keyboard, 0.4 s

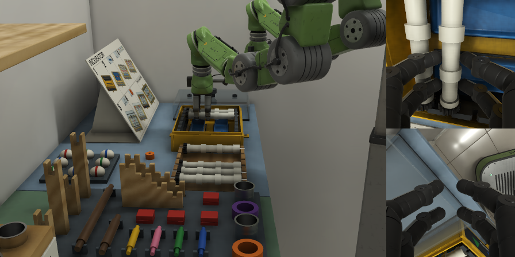R 227 401 1586, 0 100 0, 75 0 -66, 14, tips 18 -15 147, 18 15 147, -18 15 146, -18 -15 146. L 25 465 1405, 1 98 19, -7 19 -98, 19, tips 19 18 146, 18 -18 146, -18 -18 146, -18 17 146. Base. Camera 1363, -1 34 94, 100 2 0

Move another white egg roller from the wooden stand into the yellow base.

L> r19 s9 z2 thumb 0 1 0 middle 0 -2 0 ring 0 2 0
